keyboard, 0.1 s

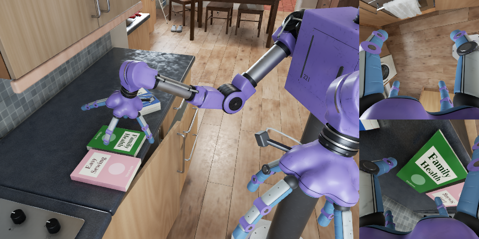R -245 665 851, -36 93 10, -25 0 -97, 153, tips 0 -86 179, 146 0 157, 0 86 179, -146 0 157. L 206 467 298, -27 95 -18, -36 7 93, 195, tips 0 110 179, 110 0 179, 0 -110 179, -110 0 179. Camera 740, 0 59 81, 100 0 0

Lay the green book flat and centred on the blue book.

R> f5 k1 l2
